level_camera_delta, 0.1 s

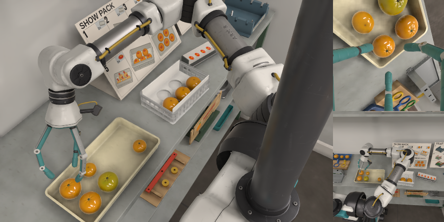R -254 698 380, -5 89 -45, -13 -46 -88, 66, tips 0 -40 200, 34 20 200, -34 20 200. Base. Camera 1628, 1 76 65, 100 -1 0

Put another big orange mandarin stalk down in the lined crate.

R496500496499498501499t500500500i500500500m500500500 B500500500
